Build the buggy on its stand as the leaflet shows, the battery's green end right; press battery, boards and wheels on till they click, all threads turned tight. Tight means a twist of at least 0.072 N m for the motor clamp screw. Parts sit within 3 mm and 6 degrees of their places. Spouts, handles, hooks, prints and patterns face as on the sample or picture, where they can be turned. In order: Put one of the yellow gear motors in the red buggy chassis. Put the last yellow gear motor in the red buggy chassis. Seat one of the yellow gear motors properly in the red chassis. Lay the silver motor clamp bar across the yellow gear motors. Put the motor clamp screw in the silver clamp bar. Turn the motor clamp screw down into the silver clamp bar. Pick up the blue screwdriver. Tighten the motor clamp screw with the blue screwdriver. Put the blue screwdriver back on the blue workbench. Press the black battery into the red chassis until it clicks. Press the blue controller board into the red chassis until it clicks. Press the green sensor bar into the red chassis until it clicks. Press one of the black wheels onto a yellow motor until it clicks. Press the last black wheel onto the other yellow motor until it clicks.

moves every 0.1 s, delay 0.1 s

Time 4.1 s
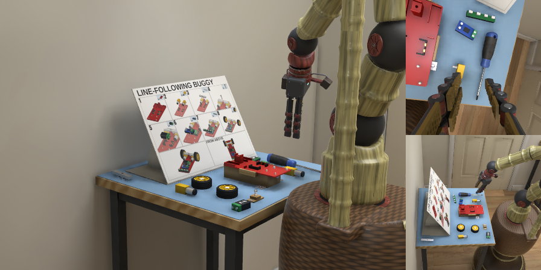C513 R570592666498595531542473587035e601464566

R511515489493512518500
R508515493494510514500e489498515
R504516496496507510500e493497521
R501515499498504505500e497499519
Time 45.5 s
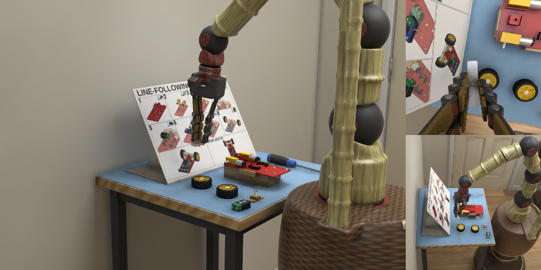C513 R502594651490599501586509450015e575462599

R555507526495510488500
R548510523497509489500
R535513517498507492500
R523514510499504494500
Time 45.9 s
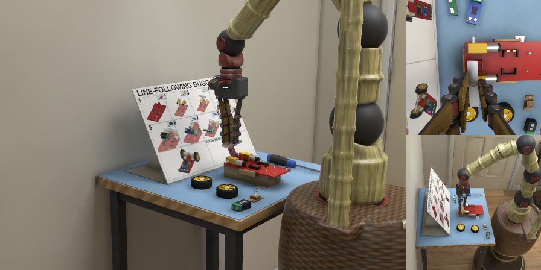C513 R522598661503600495579495439015e576463604

R512512505
R504508501
R501503500
R501500500500500500500
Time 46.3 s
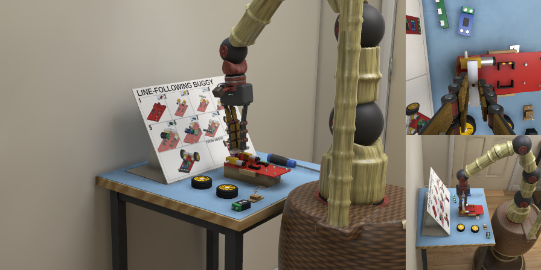C513 R527603664508600494576490436015e574464608

R501499500
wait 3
R501500500
R501502500
R501503500
